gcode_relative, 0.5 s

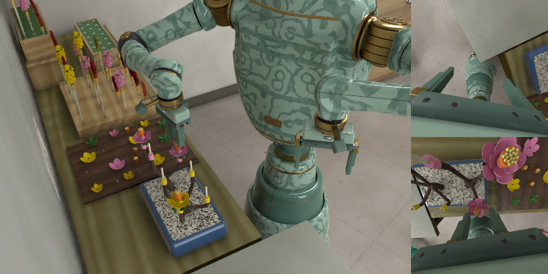R 374 -189 210, -1 1 -100, -28 -96 -1, 41. L 294 222 261, 0 0 -100, 41 -91 0, 110. Base. Camera 1011 473 949, -59 -51 -63, -62 79 -6

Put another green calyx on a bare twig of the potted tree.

T1 G91 G1 X-61.2 Y-80.8 Z-9.5 A0.1 B-0.1 C7.4 S52.6
